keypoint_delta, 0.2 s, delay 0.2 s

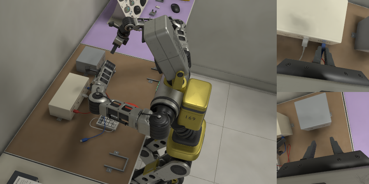R -50 1252 1557, -34 93 10, 29 0 96, 47. L -162 1356 1337, -44 88 15, 31 -1 95, 12. Base. Camera 1410, 5 72 70, 100 -7 0

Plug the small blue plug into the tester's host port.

R499501501500500499500500499 L488502501491497494498497516 B500500500
